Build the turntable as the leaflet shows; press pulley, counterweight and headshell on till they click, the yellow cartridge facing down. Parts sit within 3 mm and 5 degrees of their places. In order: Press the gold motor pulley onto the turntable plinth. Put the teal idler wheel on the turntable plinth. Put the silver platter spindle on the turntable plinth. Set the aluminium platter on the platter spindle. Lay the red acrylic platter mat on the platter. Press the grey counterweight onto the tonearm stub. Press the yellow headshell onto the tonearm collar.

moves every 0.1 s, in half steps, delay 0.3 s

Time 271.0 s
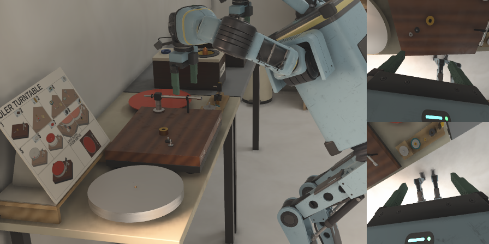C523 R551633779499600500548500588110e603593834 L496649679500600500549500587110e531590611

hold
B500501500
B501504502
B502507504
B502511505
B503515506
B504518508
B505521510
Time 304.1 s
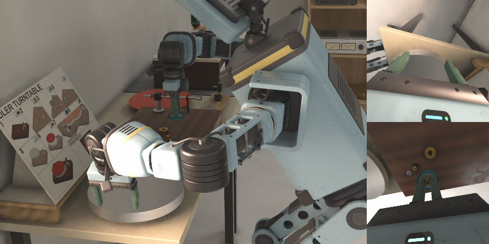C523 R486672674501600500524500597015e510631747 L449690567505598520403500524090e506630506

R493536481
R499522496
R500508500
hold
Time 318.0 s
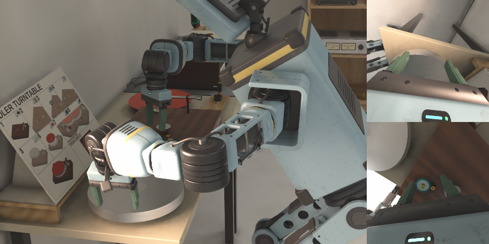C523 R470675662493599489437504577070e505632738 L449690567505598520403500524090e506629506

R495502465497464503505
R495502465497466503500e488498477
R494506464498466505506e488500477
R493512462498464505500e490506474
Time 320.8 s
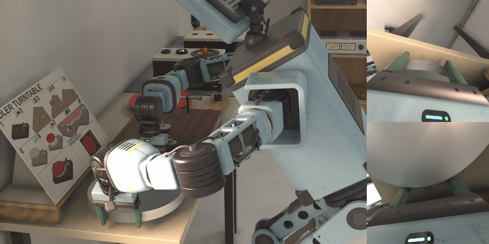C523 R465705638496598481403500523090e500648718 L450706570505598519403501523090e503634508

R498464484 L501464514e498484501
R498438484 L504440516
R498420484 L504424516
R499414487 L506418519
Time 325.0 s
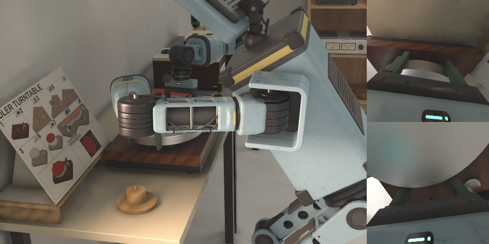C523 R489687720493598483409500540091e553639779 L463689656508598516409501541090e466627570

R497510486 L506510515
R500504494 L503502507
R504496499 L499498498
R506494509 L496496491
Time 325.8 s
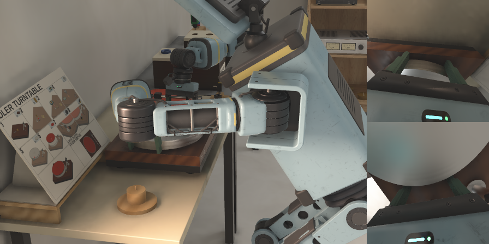C523 R490690722491598481408500540090e557639780 L462692655508598519408500540090e467628567

R500428500e494470500 L500424500
R500422500 L501418502
R498424501 L500420500
R498440501 L500438500
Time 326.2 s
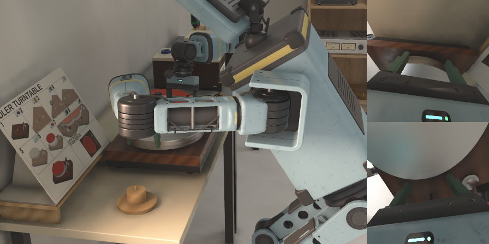C523 R491681723491598481408500540090e557635780 L462682654508598519408500539090e467623566

R500460500 L500458500e504474500
R500482500 L500478500
R499494498
hold
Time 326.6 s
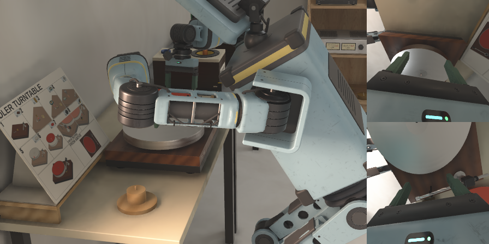C523 R491666723491598481408499540090e555631780 L462667654508598519408500539090e468616566

hold
hold
B500498500
B500495501
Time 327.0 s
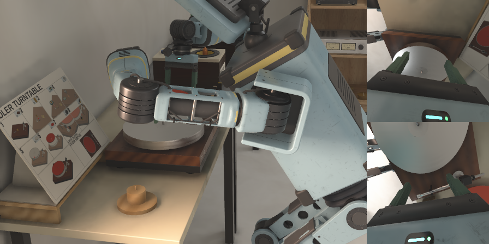C523 R491665722491598481408500540090e554631779 L462665654508598519408500539090e468615566

L501500502 B501491501
B502488502
B502485503
B502482503
R501500502 B502479503
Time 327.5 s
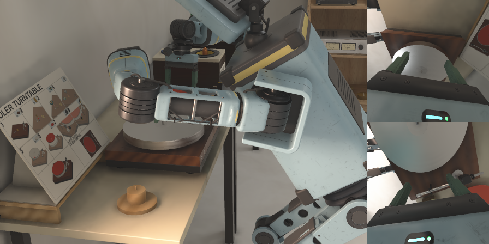C523 R491665725491598481408500540090e554631783 L462665657508598519408500539090e469615570

B503476504
B503473504
B503470504
B504469505
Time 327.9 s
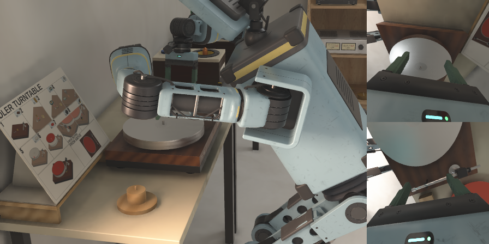C523 R491665732491598481408500539090e554631792 L463665664508598519408500538090e471615577

B504467506
B504465506
B504464506
B505463506
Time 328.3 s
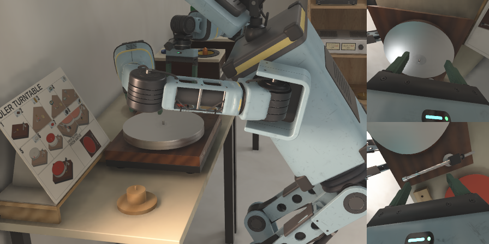C523 R491665744492598481407500538090e553631805 L464665675508598519407500537090e473615590

B505462506
B505462506
B504462506
B504462506
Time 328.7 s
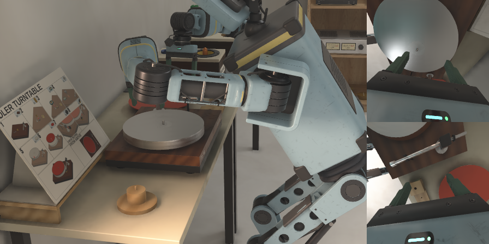C523 R491665759492598481407500536090e552631821 L465665689507598519406500535090e476615604

B504462506
B505463506
B505464506
B504466505
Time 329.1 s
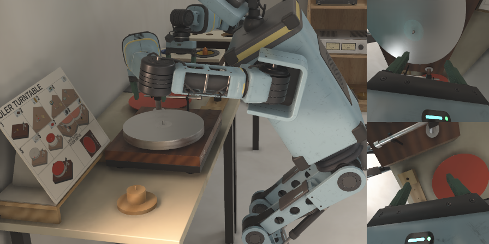C523 R491665774492598480406500534090e550631837 L466665704507598519406500533090e479615619

B503468505
B503470505
B503472505
B503474504
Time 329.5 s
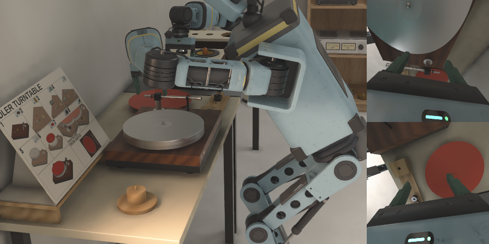C523 R490665788493598480405500532090e549631852 L467665718507598519405500532090e480615632

B503477503
B503480503
B502483503
B501486503
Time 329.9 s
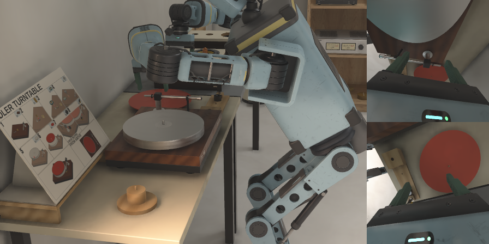C523 R489665799493598480405500531090e547631863 L467665728506598519405500530090e482615643

B501489502
B501493501
B501496500
hold
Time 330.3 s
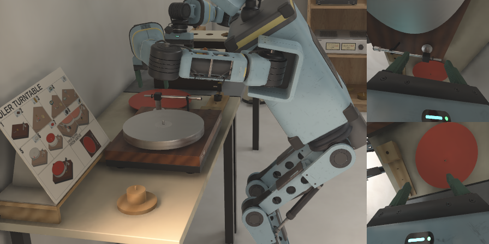C523 R489665805493598480405500530090e546631869 L467665734506598519404500530090e483615648

hold
hold
R493500504500494500500 L504500505501512502500
R486502508502490499500 L506502513499524504500
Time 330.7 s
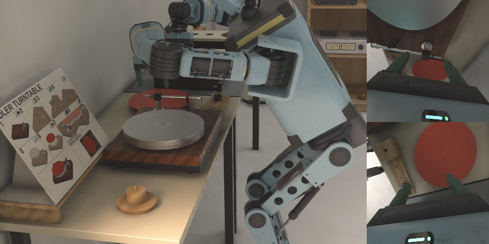C523 R489665807493598480405500530090e546631870 L467665736506598519404500529090e483615649

R484504509502488499500 L505504519500532506500
R484504509502488501500 L505502519500536506500
R484502509502486501500 L507502519500536506500
R482502511502484499500 L509504518498536507500
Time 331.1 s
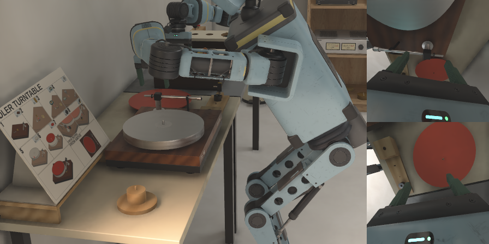C523 R486665808495598481403500524090e545631869 L468665738507598518410498544090e482616652

R480504512502484499500 L507504519498536507500
R480504512502486501500 L507502519499536504500
R480502512502484501500 L507502519499536504500e498496523
R480502512502484501500 L507502519500536506500
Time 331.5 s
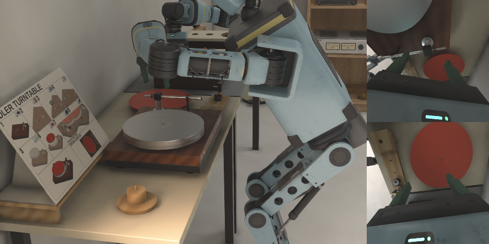C523 R483666810497598482401499513090e542632868 L470666742507599515426495567090e481617657

R480504512502484501500 L507502519500536506500
R480504510504484499500 L507504519500536506500
R480504510504486499500 L505504519500536506500
R479502512502486501500 L507502519500536506500
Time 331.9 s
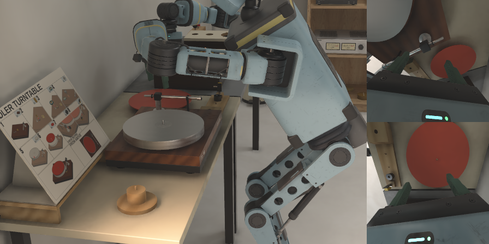C523 R478666813498599483400498501090e539632867 L472666747507599513448493585090e480617662

R479504512502484501500 L507502519500534506500
R480504512502484499500 L507502519500534506500
R480504512502484499500 L505504519500536506500e500496523
R480504512502484501500 L506504521500536506500
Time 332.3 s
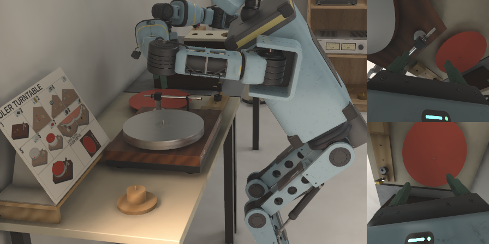C523 R473667815500599485401498489090e536632865 L473667751505599511473491596090e480618667

R480506512502484501500 L507502519500536506500
R479508512502484501500 L507502519500536506500
R477508513504484501500 L505502519500536506500
R479508512504486499500 L507504519500536506500
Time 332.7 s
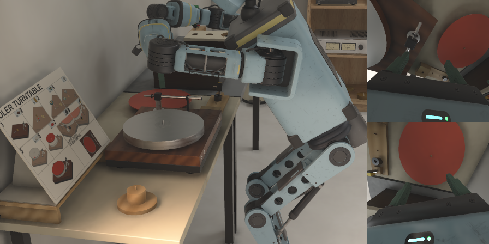C523 R469668818502599487403499477090e533632863 L475668755504600509501491600090e480617672

R477512513502486499500 L507504519500536506500
R475516513502484501500 L507502519500536506500
R475520513502484501500 L505502519500536506500e502492522
R475520513502484501500e489502491 L506502521500536506500
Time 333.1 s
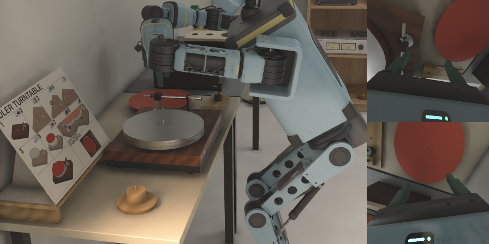C523 R464670821503599489406500465090e530633860 L476668759501600508529492595090e480618677

R477524515502486501500e490498493 L508502521498536507500
R477526513502490501500 L507504519500534506500
R480532512502492499500 L506508521500534506500
R480532510500492500500 L507512523500536506500
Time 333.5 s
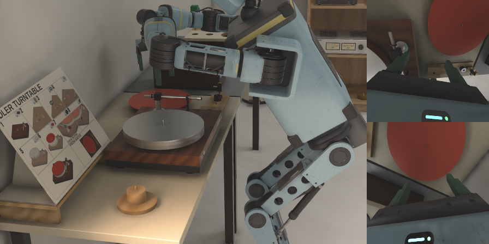C523 R459675824504600492411500454090e527633858 L478669764499600507555495583090e481617682

R482534511500494500500 L510526526499536504500
R484530509502494501500 L511540530499534504500
R489524505 L512558534499528504500
R493520504 L512570534499520504500e507532533
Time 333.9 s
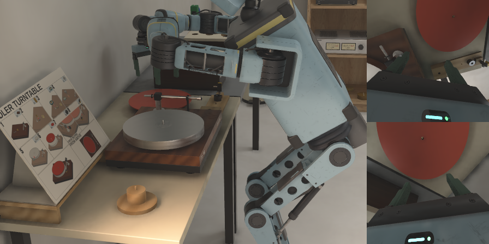C523 R454682826505600492414500449090e524636856 L479672769497600507576498565090e482620687

R495518504 L510564526e507524525
R494516502 L505546517501502502500e504522515
L502524508
R500502500
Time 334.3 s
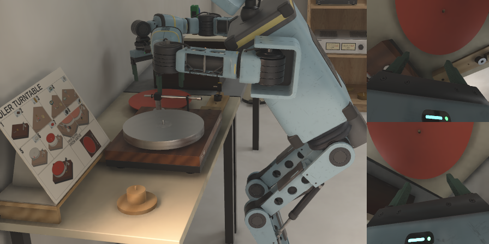C523 R452687827504600493415500448090e523637855 L482686776495600506585500553090e483626694

hold
hold
R496512507 L505512495
R491526513 L512526490
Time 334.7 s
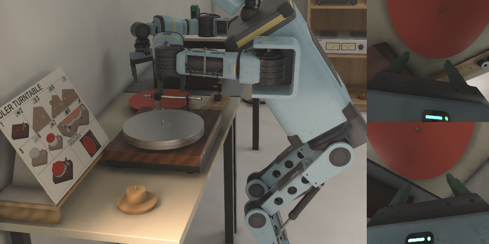C523 R452688827504600493415500448090e523638855 L482689777495600507585501553090e483628695

R488536516498500499500 L517536487
R486538518 L520542484501502498500
R490540517 L518544484
R492538515 L515542487
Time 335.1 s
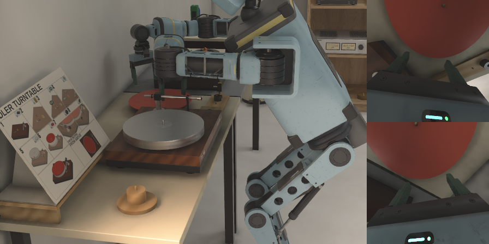C523 R450693830505600493415500448090e522640854 L484693775495600507585501553090e483631693

R496534507 L509538495e501514496
R500528500 L502530501
R503516495 L498516507
R507506490 L494506510
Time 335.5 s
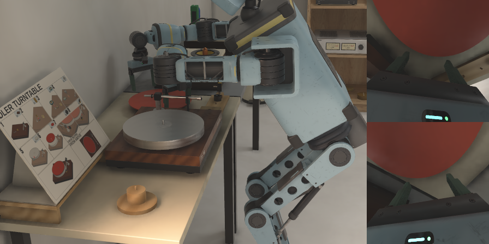C523 R448701833505600492415500448090e522644852 L488702772496600508585500552090e482636691

R507500488 L491500511
R507500490 L493500510
R506500490
hold
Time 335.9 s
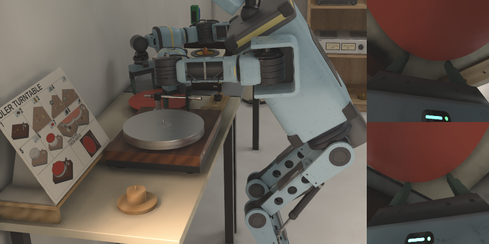C523 R449703831504600493415500448090e522645852 L487705774496600507586500552090e483637693

hold
R503486489 L494484508
R503468489 L494466508
R503446489 L496442507
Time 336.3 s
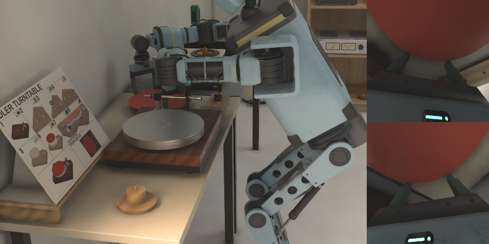C523 R450703831504600494414500448090e523644853 L487705774497600506586499551090e483637694

R503430489 L496426507
R503418489e497462503 L496416507e499450496
R503414489 L496410507
R504410484 L495406505
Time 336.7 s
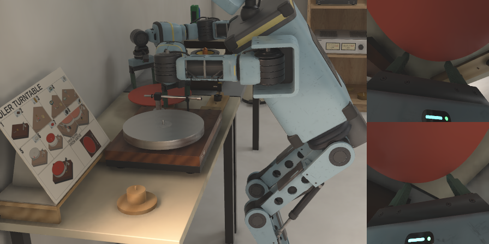C523 R449693831504600494415500448090e522641854 L487694774497600506586500552090e483632693

R504412478 L495410497505500503500
R508424456495502497500 L496422472505502503500
R512440432495506497500 L495436447504504501500e489464439
R515464413496508499500 L496460426504506501500e485476419
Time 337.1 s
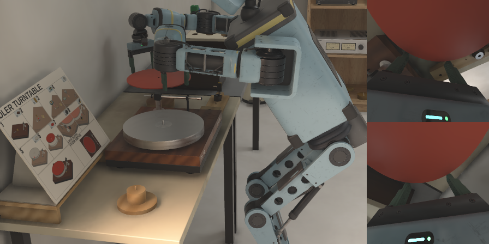C523 R450672830504600494414500448090e521632853 L487674773496600506586500551090e483622692

R516482402496508499500 L496480414504508501500e487494408
R519494399495510497500 L497492409504508501500e489504403
R519496397496510499500e476498475 L497496409504508501500e495502402
R519498397496510499500e478496475 L497496409504508501500e503502401
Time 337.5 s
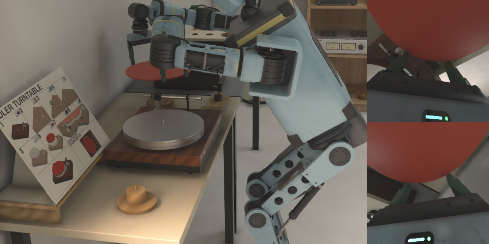C523 R452666815503600494412500452091e519630851 L486667757497600506588500548090e480617676

R519498397496510499500 L499496409502510501500e510504402
R519498397496510499500 L499498409502510501500e516508402
R517498398496510499500 L499498409504510501500e524508400
R516498396496510499500 L499496409504510501500
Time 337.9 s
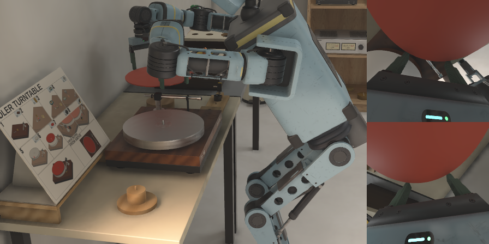C523 R456666796503600494409500458091e514629845 L486667736497600507591500542090e481618654

R517496398496510499500 L499496409502510501500
R517496398496510499500 L500498411502510501500
R519498397496512499500 L500498411502510501500
R519498397496512499500e471494442 L499496409504512501500
